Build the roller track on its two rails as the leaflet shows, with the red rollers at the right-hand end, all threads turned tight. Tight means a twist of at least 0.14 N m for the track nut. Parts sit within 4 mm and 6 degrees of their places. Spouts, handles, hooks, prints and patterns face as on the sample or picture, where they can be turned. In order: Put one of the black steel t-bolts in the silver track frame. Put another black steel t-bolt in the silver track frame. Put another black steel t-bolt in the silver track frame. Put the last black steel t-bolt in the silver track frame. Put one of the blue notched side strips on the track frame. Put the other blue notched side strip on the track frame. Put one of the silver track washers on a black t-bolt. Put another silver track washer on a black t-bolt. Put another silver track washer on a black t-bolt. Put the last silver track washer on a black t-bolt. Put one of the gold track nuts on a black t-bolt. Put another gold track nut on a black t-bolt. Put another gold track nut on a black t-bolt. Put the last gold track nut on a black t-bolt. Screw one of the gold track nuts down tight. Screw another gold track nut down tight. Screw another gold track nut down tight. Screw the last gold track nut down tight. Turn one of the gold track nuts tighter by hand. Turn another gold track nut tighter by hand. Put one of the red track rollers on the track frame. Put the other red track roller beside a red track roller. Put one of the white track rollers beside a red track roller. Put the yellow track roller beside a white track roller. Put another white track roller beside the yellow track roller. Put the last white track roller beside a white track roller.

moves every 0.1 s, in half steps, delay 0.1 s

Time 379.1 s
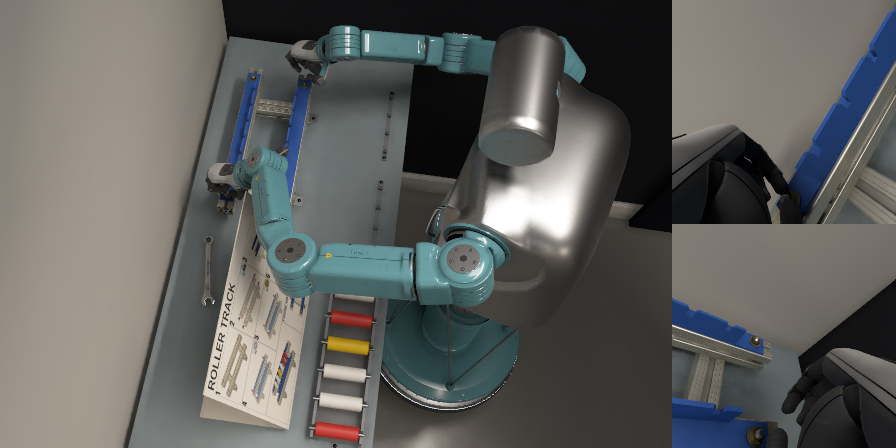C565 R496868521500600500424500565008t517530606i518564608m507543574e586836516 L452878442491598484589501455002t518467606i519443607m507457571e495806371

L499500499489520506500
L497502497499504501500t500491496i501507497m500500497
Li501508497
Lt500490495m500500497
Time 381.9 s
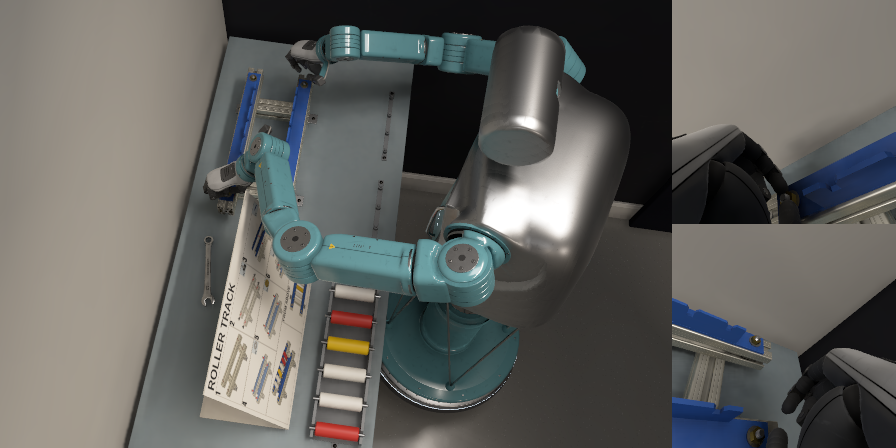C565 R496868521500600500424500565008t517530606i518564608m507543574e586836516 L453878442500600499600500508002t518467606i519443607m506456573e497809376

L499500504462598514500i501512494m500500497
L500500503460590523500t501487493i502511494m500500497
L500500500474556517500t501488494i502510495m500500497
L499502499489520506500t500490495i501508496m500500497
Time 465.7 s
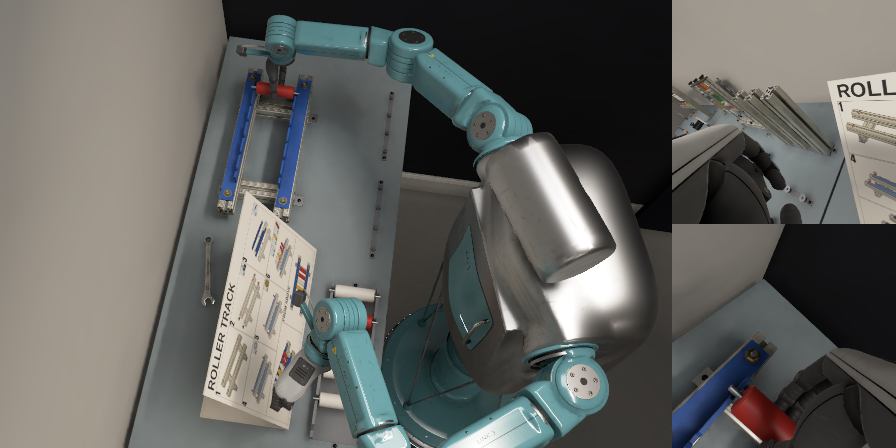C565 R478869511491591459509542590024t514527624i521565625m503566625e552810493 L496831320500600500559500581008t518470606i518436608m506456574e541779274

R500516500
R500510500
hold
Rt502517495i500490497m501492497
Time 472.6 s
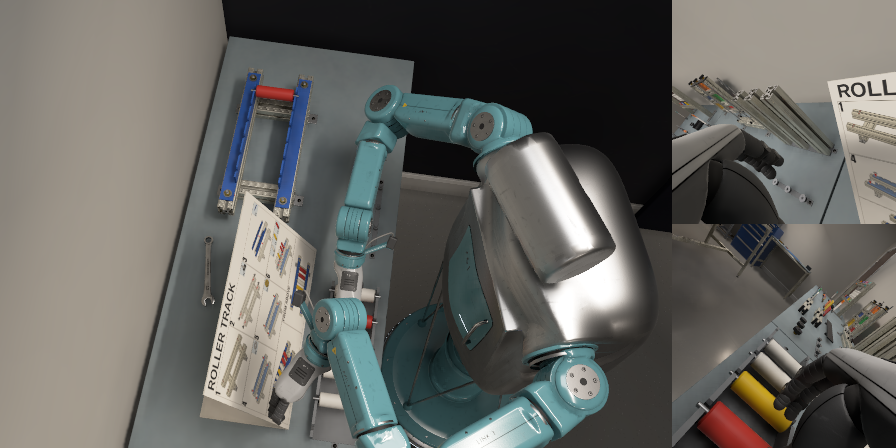C565 R523879372498599486487486402039t515519624i521573625m504574625e544832472 L496831320500600500559500581096t516510624i520395624m504399626e541779274

R501498496 L500498500500502500500t500498501i500505501m500503500
R502492477 L500484500500516500500t500492501i500511501m500509500e510472490
R505484456 L500470500500530500500t500489502i500511501m500512500e521444481
R509474435 L501464499500534500500t500487501i500508499m500511500e525446476
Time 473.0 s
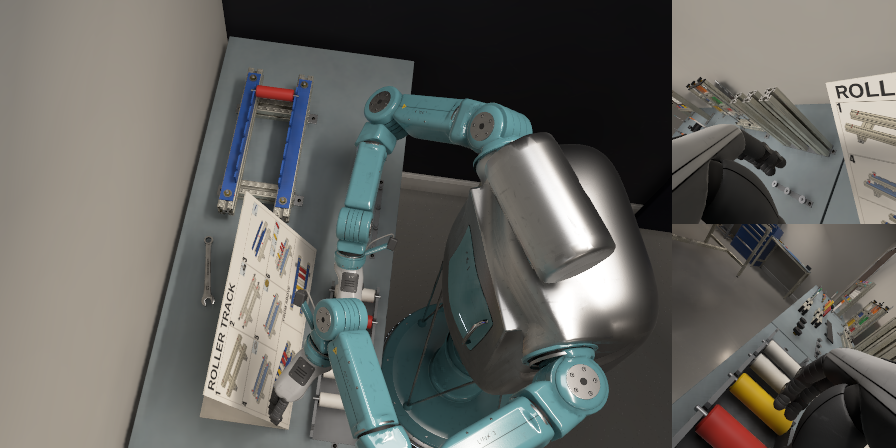C565 R524879372498599486487486402039t515519624i521573625m504574625e544833471 L496830320500600500561500579096t516511623i521399626m504397626e542777273

R511470420 L500468500500532500500i500508499m500512500e522464477
R509474429 L500482500500520500500i500510500m500512500
R507480449 Lt499496498i500511500m500512500
R503490476 Lt499492499i500512500m500512500
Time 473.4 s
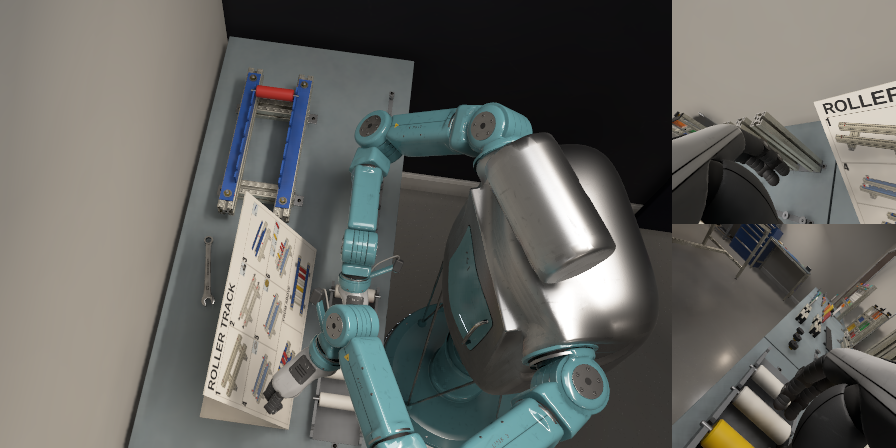C565 R526874357498599486487486402039t515519624i521573625m504574625e539837457 L496823320500600500577500563070t516497626i521412625m504412626e546769270

Lt500490500i500506500m500505500
R500500500 Lt500489500i500505500m500505500
Lt500498500m500502500
Lt501489499i500510499m500506499
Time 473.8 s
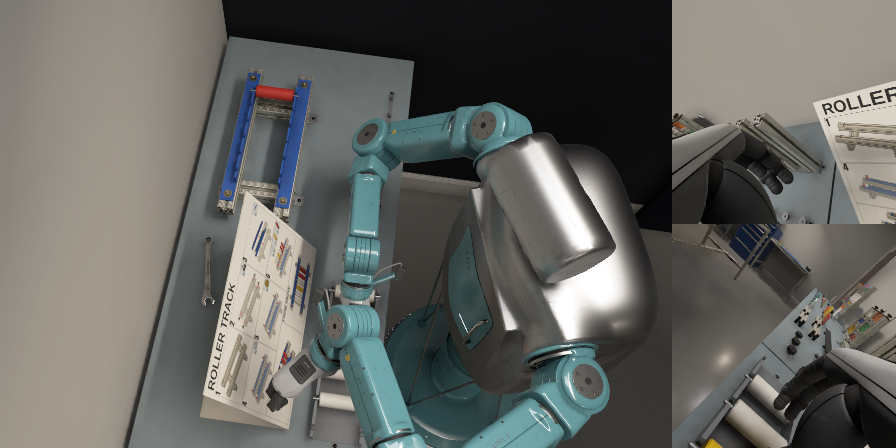C565 R526872353498599486487486402039t515519624i521573625m504574625e538838454 L496823320500600500578500562048t515487625i521424626m504424626e546769269

Lt500497500i500501500m500501500
Lt500496500
B501497498
B503489494
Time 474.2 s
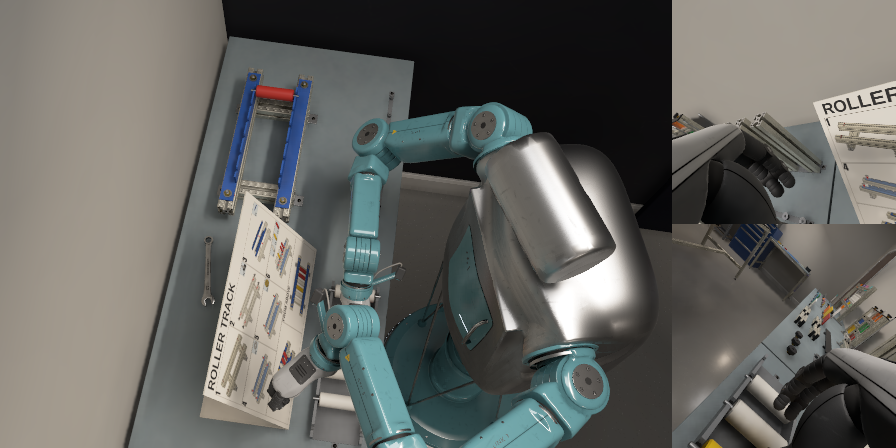C565 R526872353498599486487486402039t515519624i521573625m504574625e538838454 L496823320500600500578500562039t515481624i521428625m504427625e546769269

B506478488
B508467481
B510457475
B512449471
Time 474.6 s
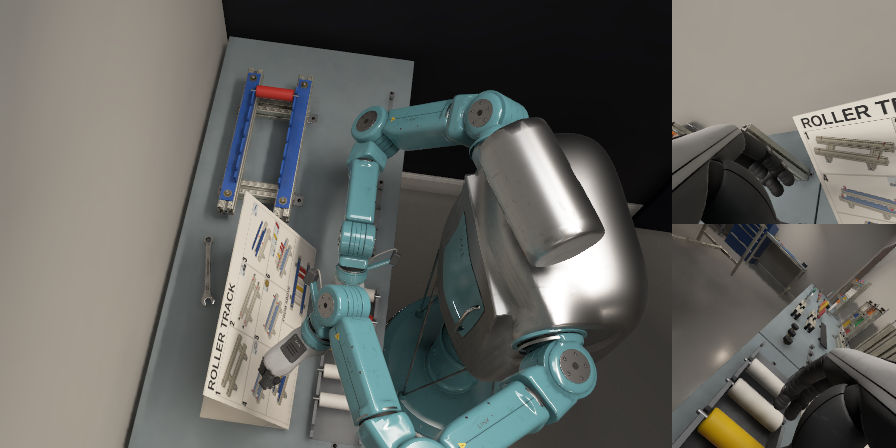C565 R522872364498599486484486402039t515519624i521573625m504574625e537838465 L490823332500600500580500560039t515481624i521426626m504426625e539769280

B514444468
B515440466
B514439465
B514440466
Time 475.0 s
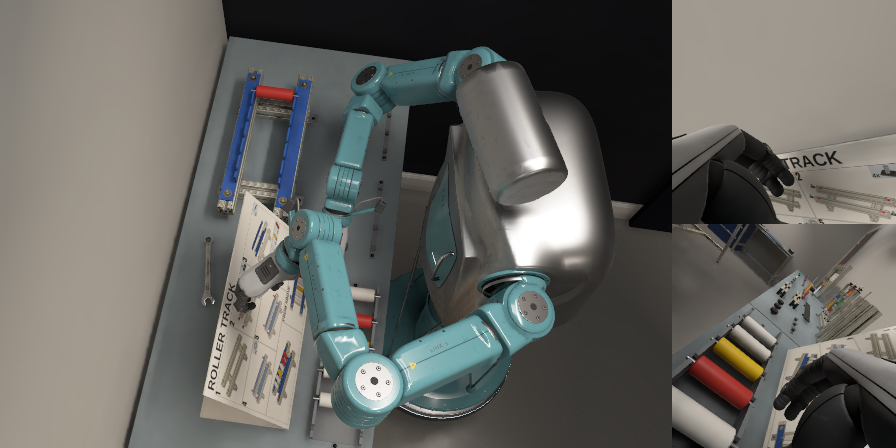C565 R512872397496599487474486404039t515519624i521573625m504574625e537838495 L478823368500600500586500551039t515481624i521426626m504426625e521769312

B513443468
B512448471
B511456475
B509466480
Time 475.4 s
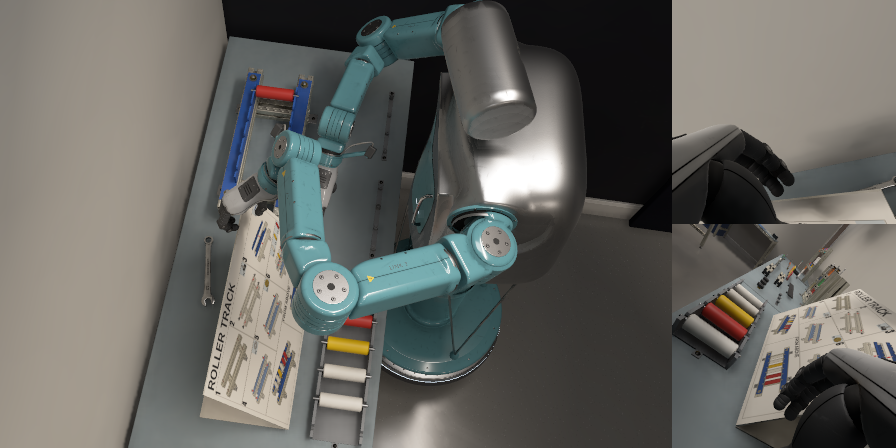C565 R506872432495599487465486407039t515519624i521573625m504574625e541838527 L469823407500600500590500543039t515481624i521426626m504426626e506769346

B506476485
B503487492
hold
hold
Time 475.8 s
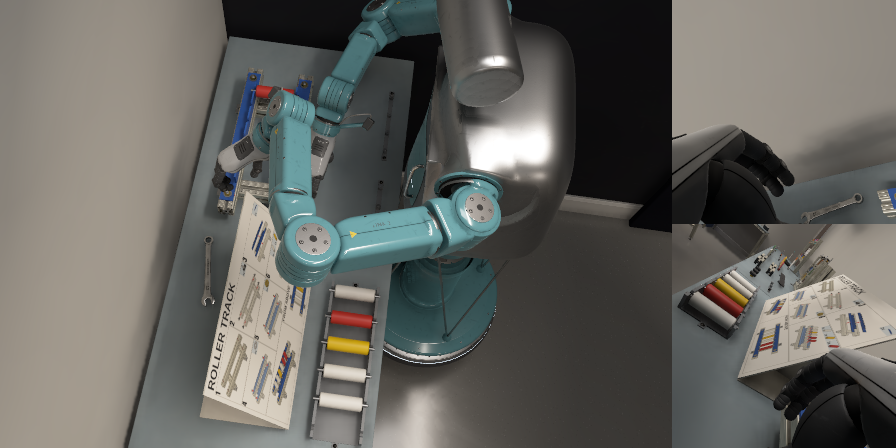C565 R504872448494599487461486409039t515519624i521573625m504574625e544838542 L466823425500600499592500538039t515481624i521426626m504426625e500769362

hold
hold
hold
hold
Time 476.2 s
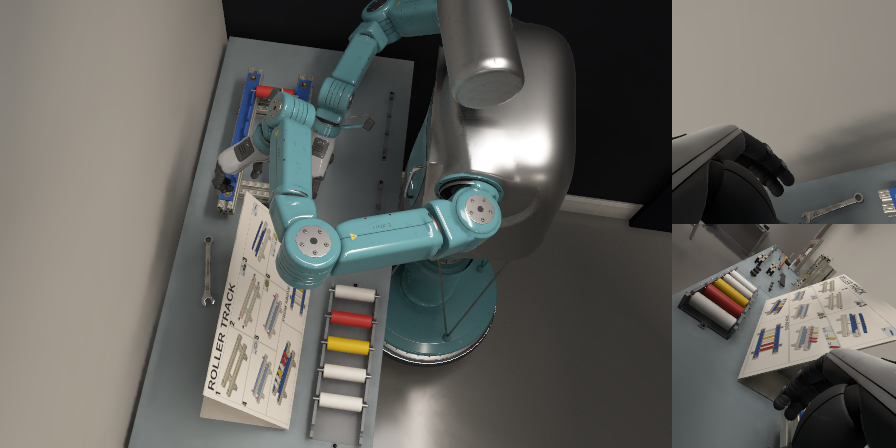C565 R504872447494599487461486409039t515519624i521573625m504574625e544838541 L466823424500600500592500538039t515481624i521426626m504426625e501769362

hold
L502500513
L504500525
L504500534
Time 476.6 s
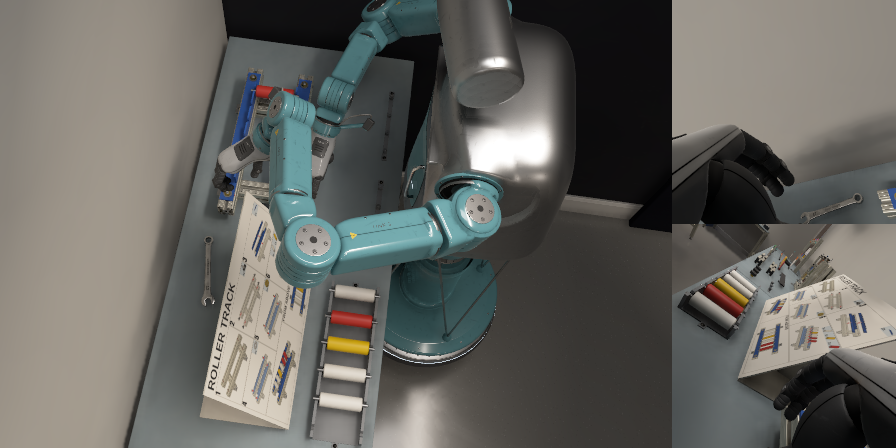C565 R504872447494599487461486409039t515519624i521573625m504574625e544838541 L466823424500600500592500538039t515481624i521426626m504426626e500769363

L504500531500502500500
L493498502500508503500
L479496461499518504500
L466494422497528506500
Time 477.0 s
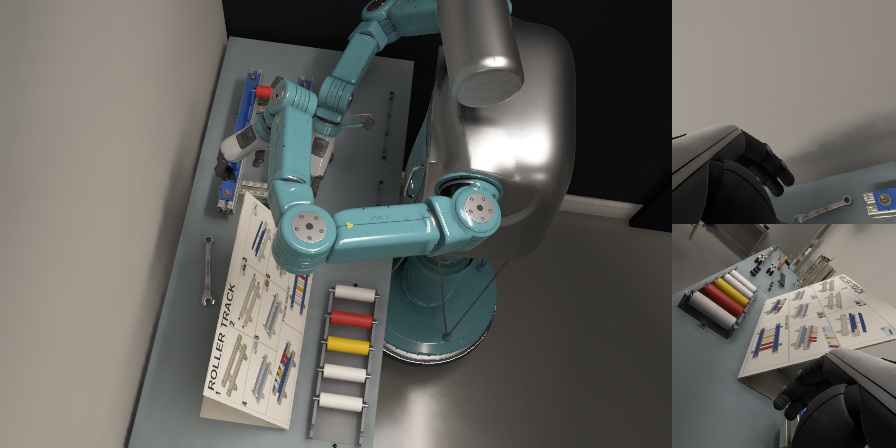C565 R504872447494599487461486409039t515519624i521573625m504574625e544838541 L467823431500600499593500537039t515481624i521426626m504426626e499769366

L457494400499538507500e551512381
L455496387500544508500e570518369
L459496383500548511500e585526374
L465496382500550511500e593532385
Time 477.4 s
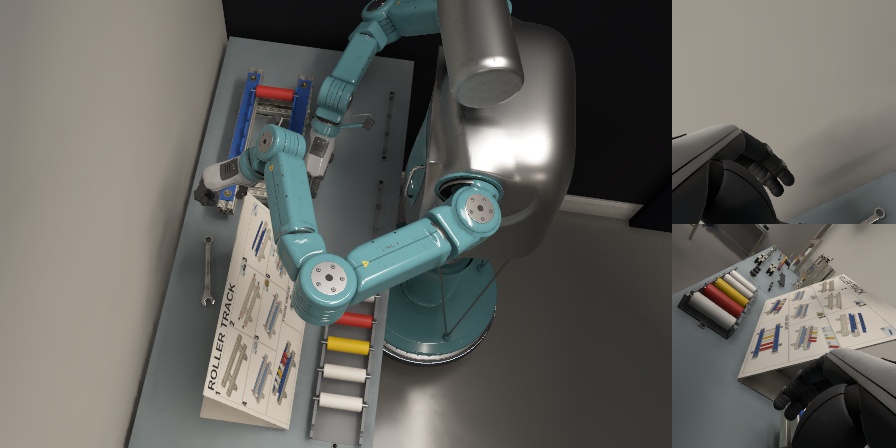C565 R504872447494599487461486409039t515519624i521573625m504574625e544838541 L459822413495600499599505515039t515481624i521426626m504426626e509772343

L470498385500552511500e597534404
L479498393503552511500
L491496401503554511500
L507496413503554511500
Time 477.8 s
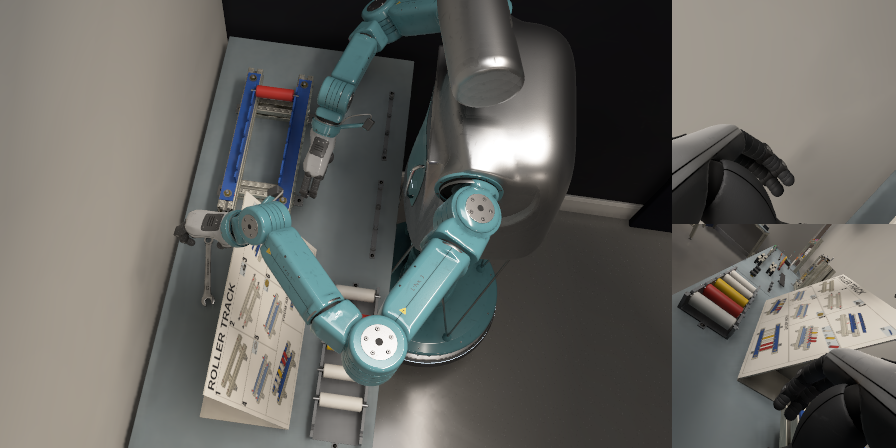C565 R504872447494599487461486409039t515519624i521573625m504574625e544837541 L451821386487599504595514474039t515481624i521426626m504426626e530779323

L521496427506556511500
L538502442506556511500
L555508456507558510500
L573524472509558508500
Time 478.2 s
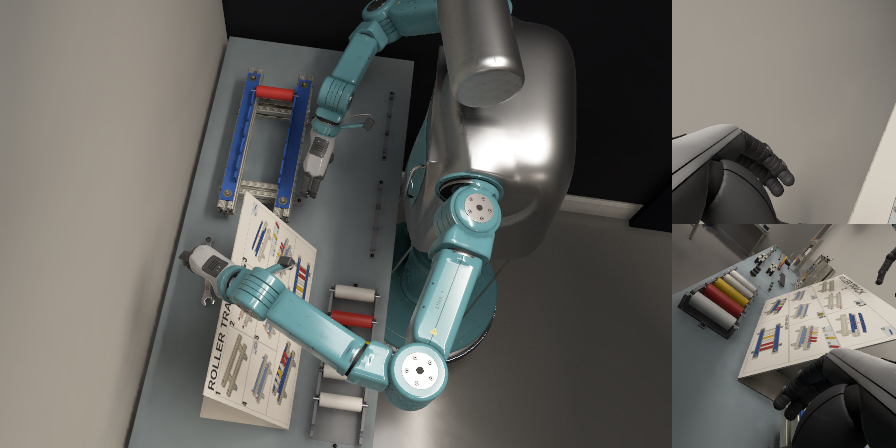C565 R504872447494599487461486409039t515519624i521573625m504574625e544838541 L456821370482597514576523440039t515481624i521426626m504426626e545784315

L586542487509554508500
L586568498509548505500
L581590507507540504500
L575602513506536503500
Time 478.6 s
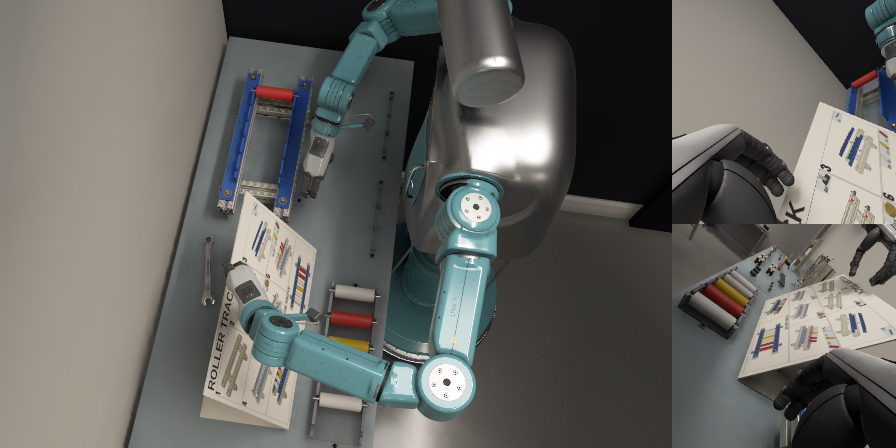C565 R504872447494599487461486409039t515519624i521573625m504574625e544838541 L472830367484595527547531418039t515481624i521426626m504426626e556787312

L576602516506534500500
L577600517506532500500
L577598517506530503500
L577598517506530503500
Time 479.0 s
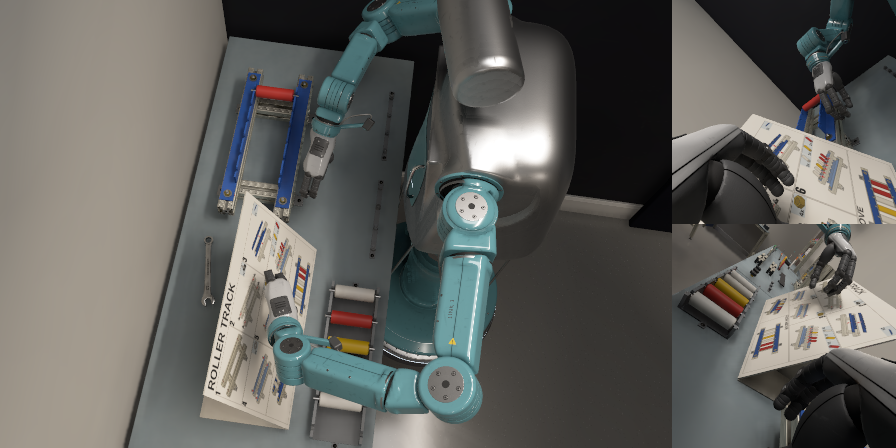C565 R504872447494599487461486409039t515519624i521573625m504574625e544838541 L487848370490594534528535411039t515481624i521426626m504426626e559788312

L577596517506530500500
L573592519506530500500
L567584519504526501500
L554564515503520500500
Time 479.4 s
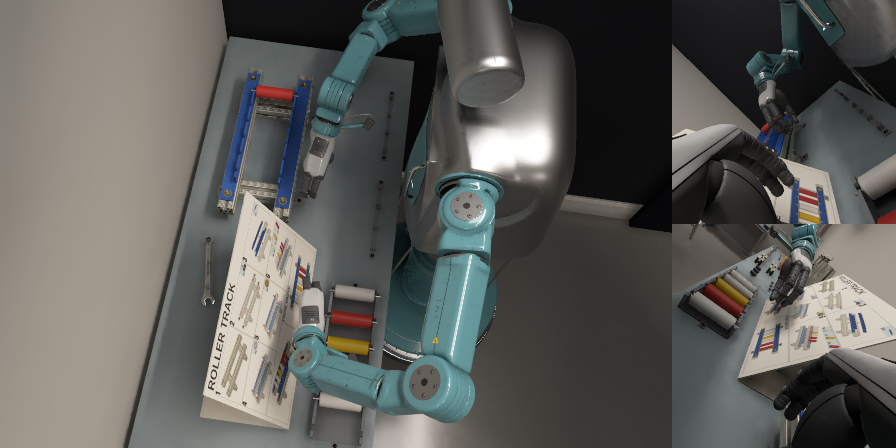C565 R504872447494599487461486409039t515519624i521573625m504574625e544838541 L505871375498591540506540409039t515481624i521426626m504426626e553791313

L540544510503514500500
L521524506
L507508501500504500500
L500500500
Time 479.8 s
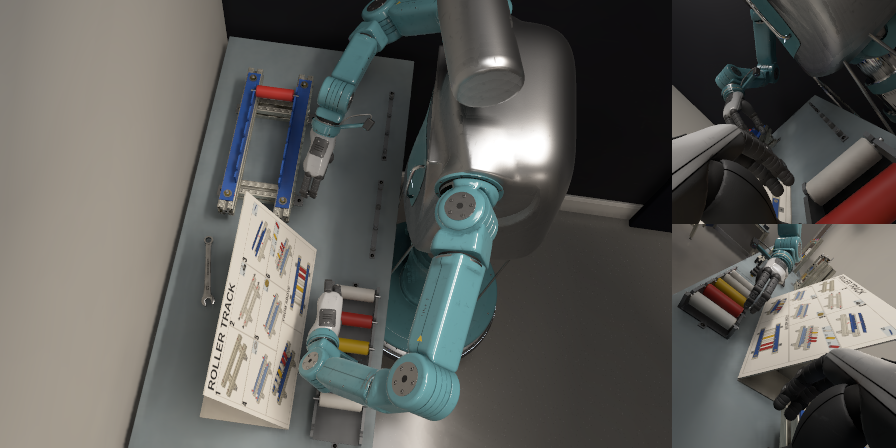C565 R504872447494599487461486409039t515519624i521573625m504574625e544838541 L514882377502590543496543410039t515481624i521426626m504426626e549795314

hold
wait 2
L499500499
hold
hold
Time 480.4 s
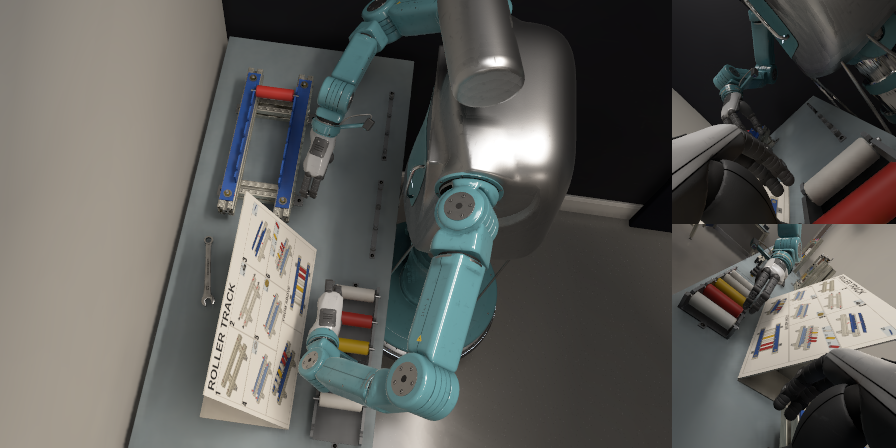C565 R504872447494599487461486409039t515519624i521573625m504574625e544838541 L515882377503591542495542410039t515481624i521426626m504426626e549795314

hold
L519488488500504500500
L539480479500508500500
L546484477500510500500
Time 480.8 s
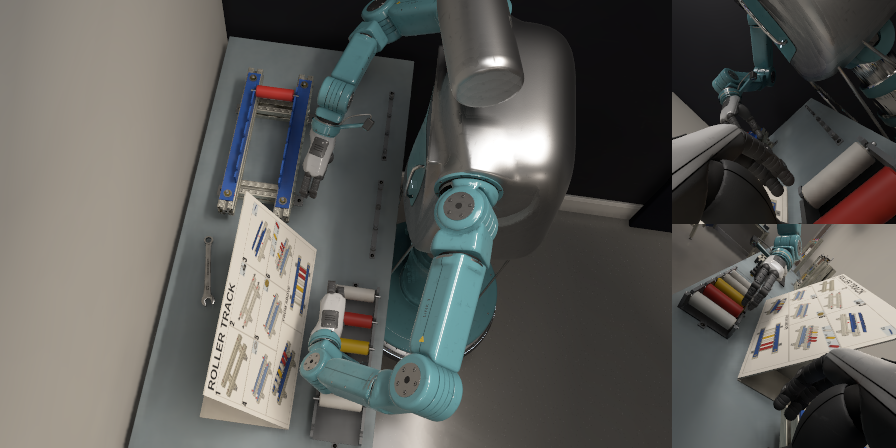C565 R504872447495599487461486409039t515519624i521573625m504574625e544838541 L517880376503591542493542410039t515481624i521426626m504426626e550794314

L542496479500510500500
L524502486500506500500
L510500495
hold
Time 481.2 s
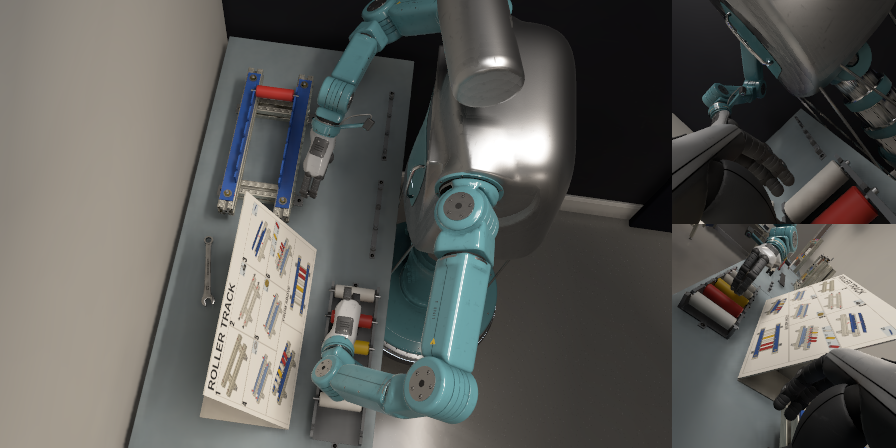C565 R504872447494599487461486409039t515519624i521573625m504574625e544838541 L524879372505591542488542410039t515481624i521426626m504426626e555792312

L500500500
L500504500
L506518500
L511532500
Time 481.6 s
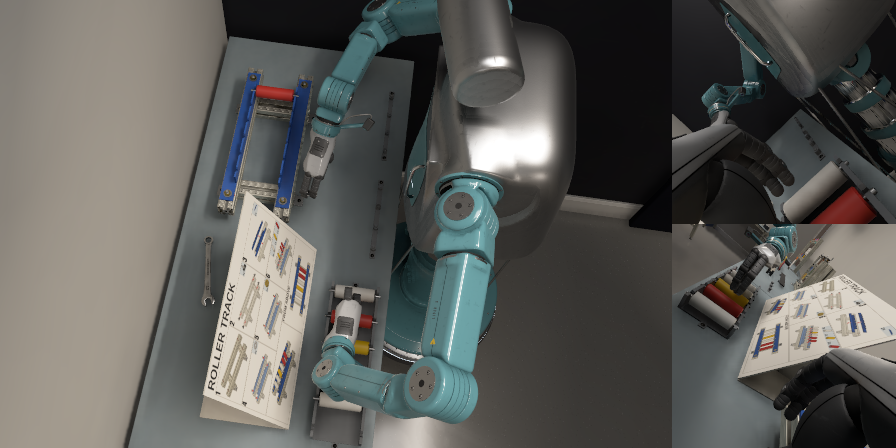C565 R504872447494599487461486409039t515519624i521573625m504574625e544838541 L524880372505591542488542410039t515481624i521426626m504426626e555792312

L510538498
L506536500500502500500
L501532499
L500528500
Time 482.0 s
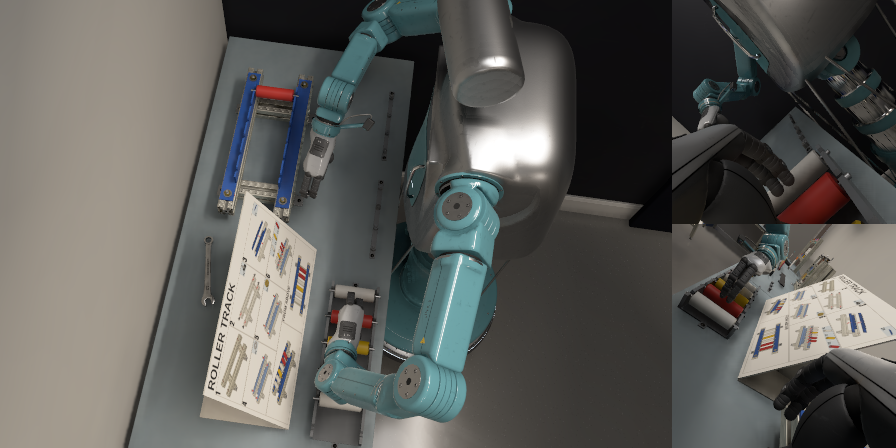C565 R504872447494599487461486409039t515519624i521573625m504574625e544838541 L526887372506591542488542410039t515481624i521426626m504426626e552795314

L500518500
hold
hold
Lt500504501
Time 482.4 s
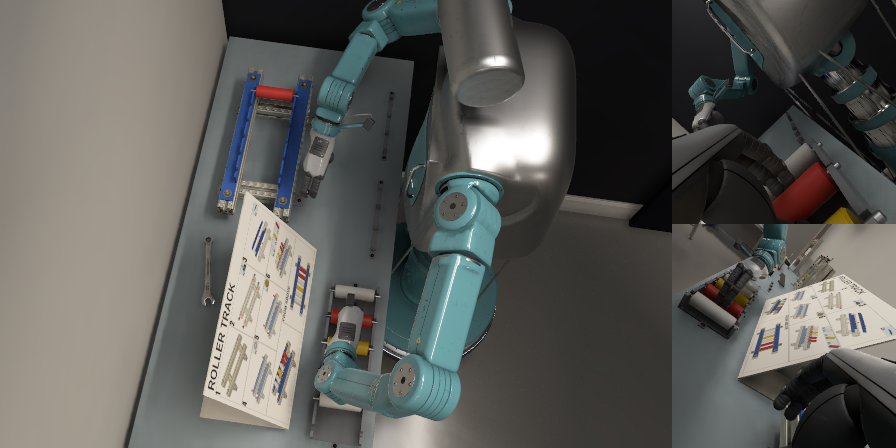C565 R504872447494599487461486409039t515519624i521573625m504574625e544838541 L526890373506591542488542410036t515477624i521426626m504426626e550798315

hold
Re519524485 Lt500505500
Re537546469 Lt500505500
Re545556457
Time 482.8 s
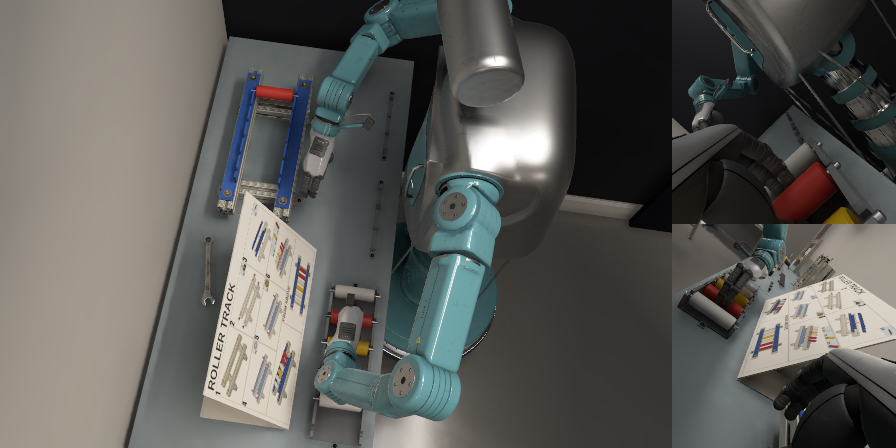C565 R504872447494599487461486409039t515519624i521573625m504574625e545839540 L526890372506591542488542410036t515478625i521426626m504426626e550798314

Re546554450 Lt500506500
Re549548444 Lt500506500
Re549544439 Lt500507500
Re546540433
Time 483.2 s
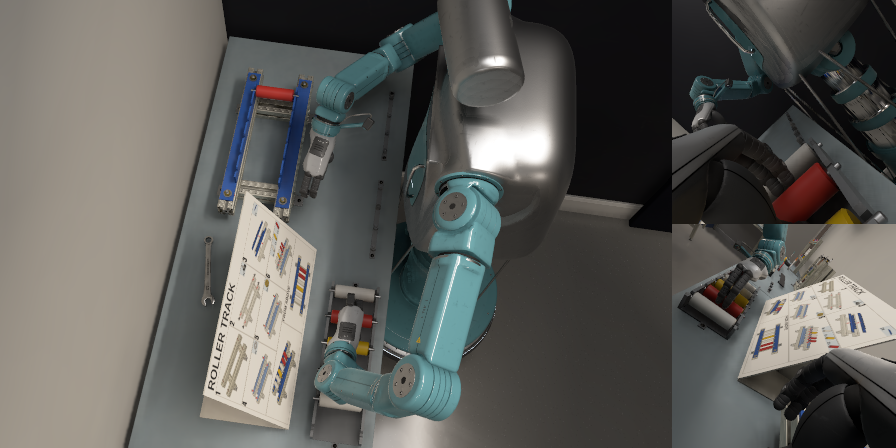C565 R504872447495599487461486409039t515519624i521573625m504574625e555851530 L526890373506591542487542410037t515478624i521426626m504426626e550798314

Re532528448 Lt500507500
hold
Lt500507500
hold
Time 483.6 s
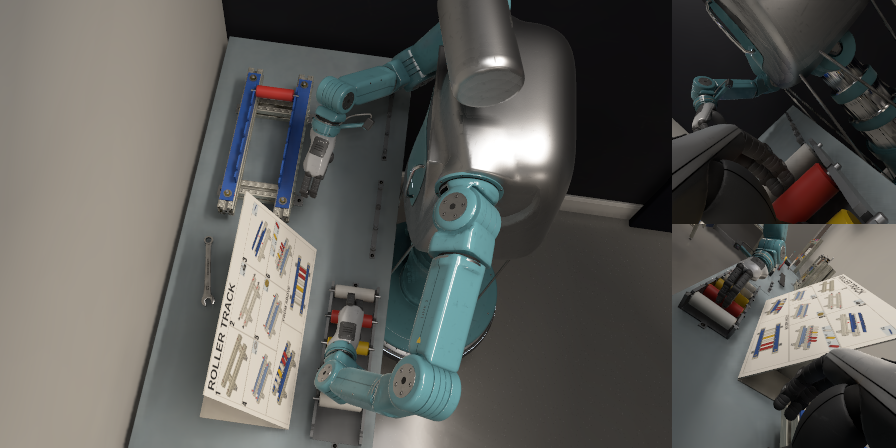C565 R504872447495599487461486409039t515519624i521573625m504574625e562856520 L526890373506591542487542410038t515479624i521426626m504426626e550798314

hold
Lt500498501i500506500m500505500
Lt500496501
Lt500496500i500506500m500506500
Lt500495500i500506500m500506500
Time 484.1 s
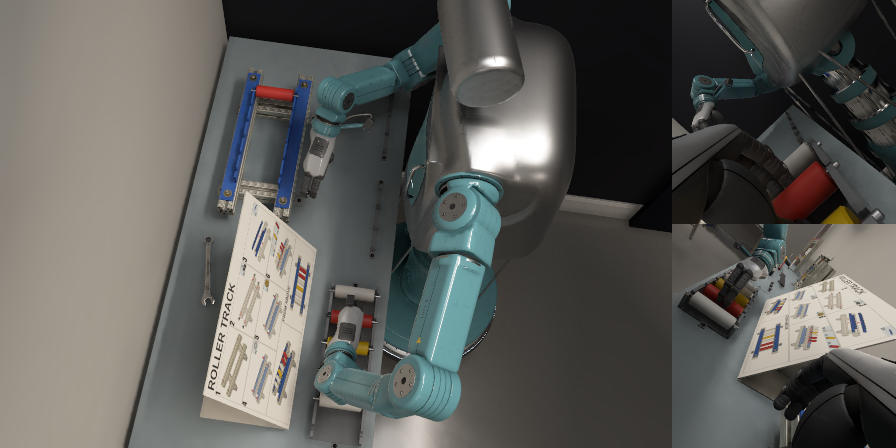C565 R504872447494599487461486409039t515519624i521573625m504574625e562856520 L526891372506591542488542410030t515476625i521431626m504431626e550798314

Lt500495500i500506500m500506500
Lt500497499i500503499m500501499
Lt501490497i500506498m500502498
Lt502483495i500510496m500505497
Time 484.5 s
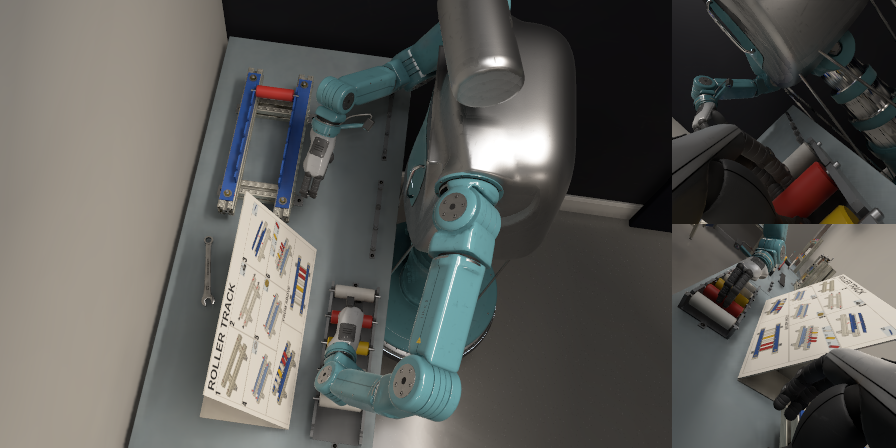C565 R504872447494599487461486409039t515519624i521573625m504574625e562856520 L526890372506591542488542410026t515475625i521434626m504433626e550798314

R500498508 L499488501t502481495i500512497m500506498
R505494527 L497464503i499512496m500507498
R510490551 L488440516m500506498
R511488576 L472426536
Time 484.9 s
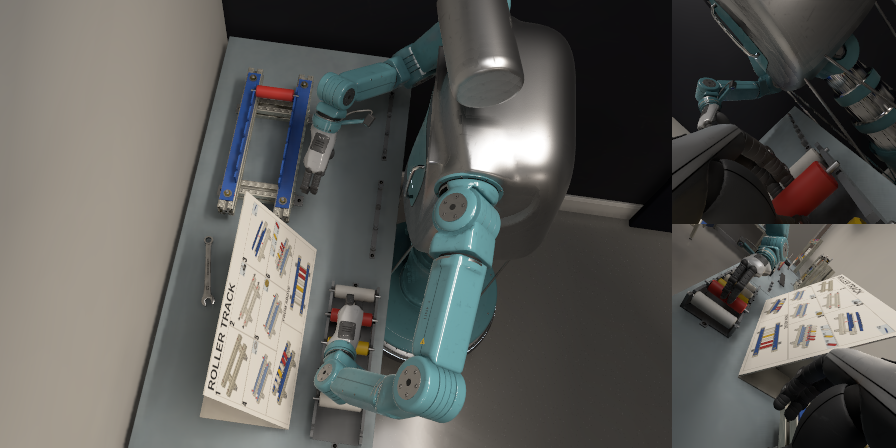C565 R505871451494599487461486409039t515519624i521573625m504574625e563856522 L526886372506591542488542410024t515473624i521434625m504434625e552796314

R513484594 L457422555
R515482604 L444422569
R516482603e539474572 L441422576
R515482593e538474562 L439424580
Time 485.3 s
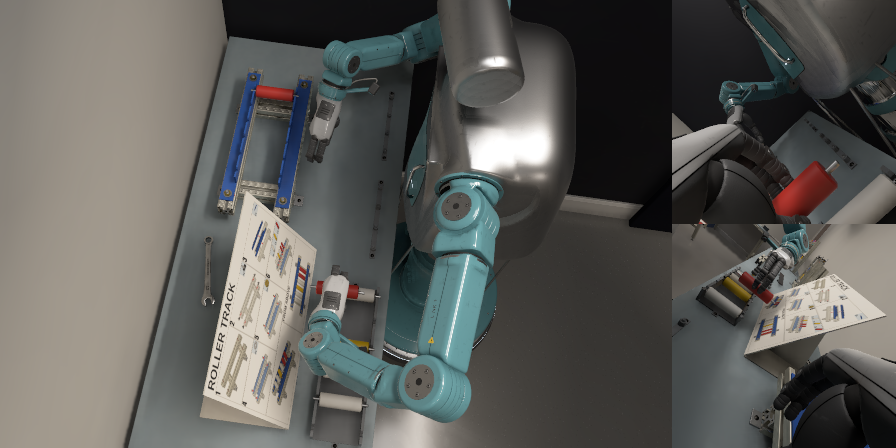C565 R508868471494599487461486409039t515519624i521573625m504574625e568852537 L516869385506591542487542410024t515473624i520434625m504434625e553792313

R511486576e530476550 L442424580
R506490555 L444424581500498500500
R504494534 L444422581
R502498515 L446422581e442512528
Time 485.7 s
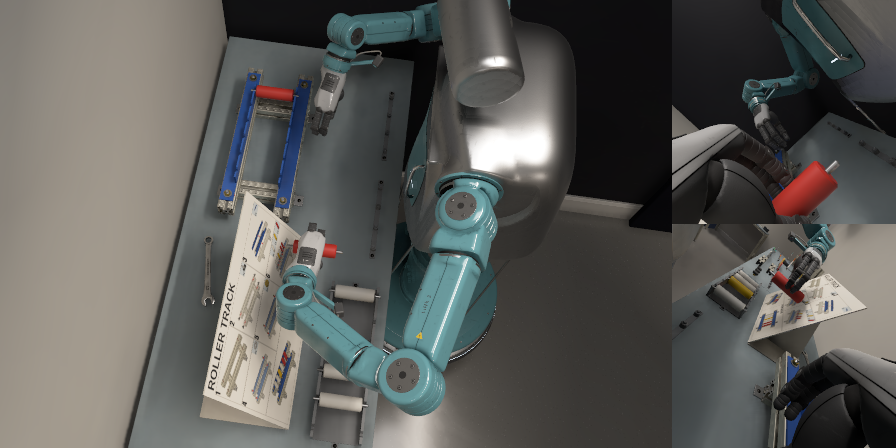C565 R510865486494599487461486409039t515519624i521573625m504574625e575848548 L503853402506591541488542410024t515473624i520434625m504434625e544793316

L449426584e435510535
L452434589e427504544
L453450598e420502554
L457484608t501481495e417506565
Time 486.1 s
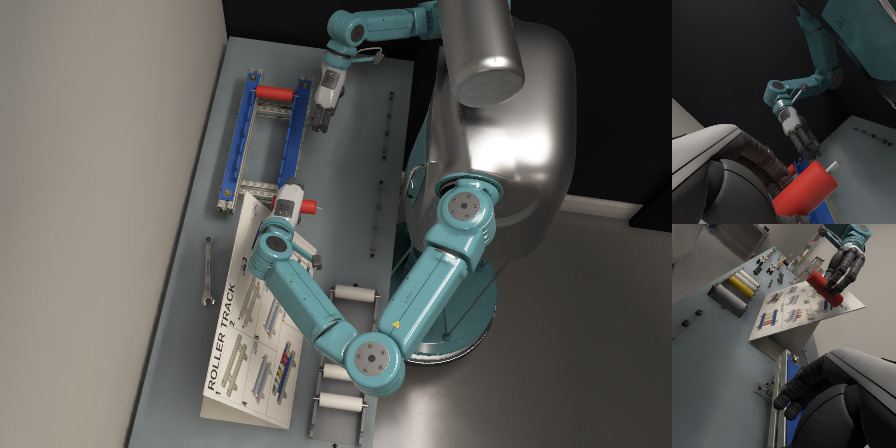C565 R510865487494599487461486409039t515519624i521573625m504574625e576847550 L493839418506591541488542410024t515473624i520434625m504434625e530795323

L459510615
L462520617501498501500
L468522617
L475526618e441514598
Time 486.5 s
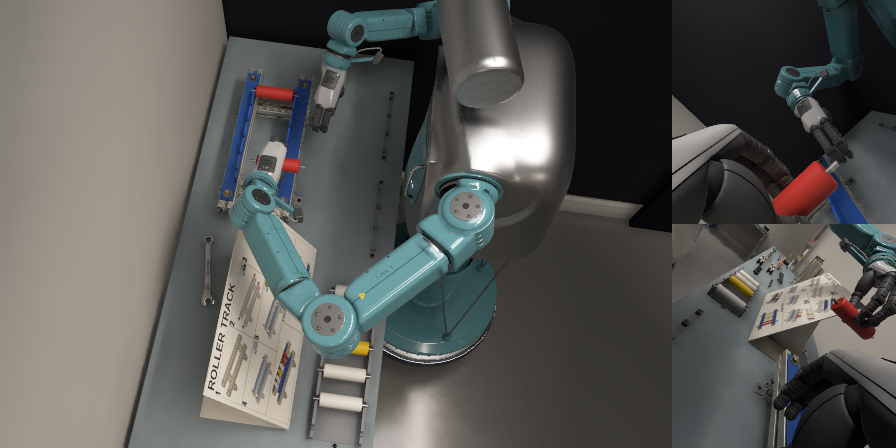C565 R510865487494599487461486409039t515519624i521573625m504574625e576847550 L483839445506591542488542410024t515473624i520434625m504434625e512798340

L480532618e449512602
L485534619e459516606
L487544617e470526609
L491556609e484536608
